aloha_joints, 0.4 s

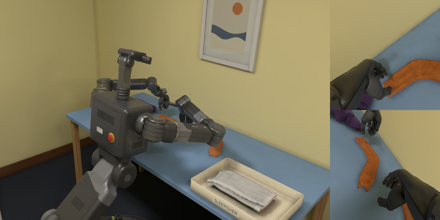R joints 81 23 -75 105 -130 78 -130, 506 17 865, 0 -1 -100, 87 49 -1, 39, tips 15 20 124, 21 74 125, 4 74 125, -12 75 121, -28 77 109. L joints 88 56 -79 97 58 -68 49, 593 292 870, -1 0 -100, -100 -6 1, 33, tips 15 -23 124, 21 -71 125, 4 -71 125, -13 -72 122, -28 -73 109. Torso joints 209. Base. Camera -794 -1153 1721, 64 66 -40, 73 -69 3
[1.529, 0.969, -1.387, 1.695, 1.010, -1.181, 0.856, 0.34, 0.015, -0.023, 0.124, 0.021, -0.071, 0.125, 0.004, -0.071, 0.125, -0.013, -0.072, 0.122, -0.028, -0.073, 0.109, 1.416, 0.405, -1.305, 1.840, -2.273, 1.361, -2.272, 0.41, 0.015, 0.020, 0.124, 0.021, 0.074, 0.125, 0.004, 0.074, 0.125, -0.012, 0.075, 0.121, -0.028, 0.077, 0.109, 0.209, 0.000, 0.000, 0.000]

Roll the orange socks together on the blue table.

[1.483, 0.917, -1.391, 1.550, 0.994, -1.096, 0.806, 0.35, 0.015, -0.022, 0.124, 0.021, -0.071, 0.125, 0.004, -0.071, 0.125, -0.013, -0.073, 0.122, -0.028, -0.074, 0.109, 1.414, 0.227, -1.346, 1.592, -2.255, 1.226, -2.432, 0.41, 0.015, 0.020, 0.124, 0.021, 0.075, 0.125, 0.004, 0.074, 0.125, -0.012, 0.075, 0.121, -0.028, 0.077, 0.109, 0.210, 0.000, 0.000, 0.000]
